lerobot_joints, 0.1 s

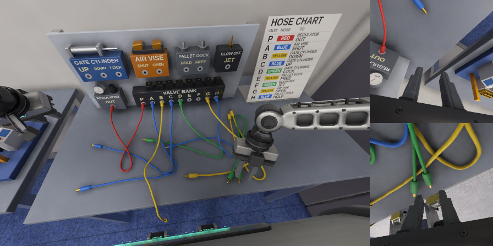R joints 78 64 -112 124 92 -70 -103, 237 -218 51, -38 15 -91, -36 -93 0, 27. L joints 110 79 -121 120 60 -65 69, 449 380 178, 47 17 -87, -34 94 0, 30. Torso joints 467. Base. Head -7 52. Camera 114 -9 513, 61 -8 -79, -12 -99 0
{"right_j1.pos": 78.3, "right_j2.pos": 63.7, "right_j3.pos": -112.0, "right_j4.pos": 123.5, "right_j5.pos": 92.2, "right_j6.pos": -69.9, "right_j7.pos": -102.7, "right_grip.pos": 25, "left_j1.pos": 110.2, "left_j2.pos": 78.9, "left_j3.pos": -120.7, "left_j4.pos": 119.7, "left_j5.pos": 59.7, "left_j6.pos": -65.5, "left_j7.pos": 68.8, "left_grip.pos": 28, "t1.pos": 466.9, "forward.pos": 0.0, "left.pos": 0.0, "turn_left.pos": 0.0, "pan.pos": -7.0, "tilt.pos": 52.0}

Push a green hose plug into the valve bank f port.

{"right_j1.pos": 76.1, "right_j2.pos": 62.1, "right_j3.pos": -113.6, "right_j4.pos": 122.8, "right_j5.pos": 88.7, "right_j6.pos": -67.2, "right_j7.pos": -101.6, "right_grip.pos": 22, "left_j1.pos": 110.1, "left_j2.pos": 78.9, "left_j3.pos": -120.7, "left_j4.pos": 119.8, "left_j5.pos": 59.6, "left_j6.pos": -65.3, "left_j7.pos": 68.9, "left_grip.pos": 28, "t1.pos": 467.8, "forward.pos": 0.1, "left.pos": 0.0, "turn_left.pos": 0.0, "pan.pos": -7.0, "tilt.pos": 51.8}
